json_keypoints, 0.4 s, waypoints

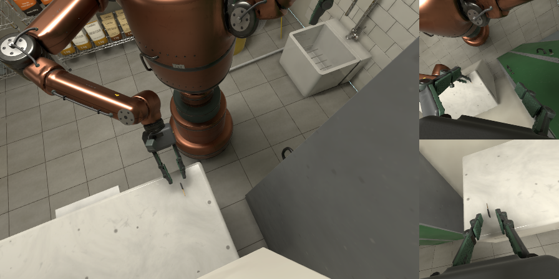R 549 192 61, 50 50 -71, 71 -71 0, 38. L 269 339 519, 0 0 -100, 0 100 0, 138. Camera 645 378 777, -34 -16 -92, -39 92 -2
{"right": {"points": [489.5, 132.0, 145.5, 528.9, 212.6, 60.6, 570.0, 171.3, 60.5]}, "left": {"points": [269.0, 339.0, 638.6, 268.9, 418.0, 518.5, 269.0, 260.0, 518.6]}}

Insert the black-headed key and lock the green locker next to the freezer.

{"right": {"points": [498.5, 146.8, 123.5, 544.2, 221.0, 38.6, 572.6, 192.5, 38.5]}, "left": {"points": [268.9, 338.4, 638.6, 268.8, 417.4, 518.6, 268.9, 259.4, 518.6]}}
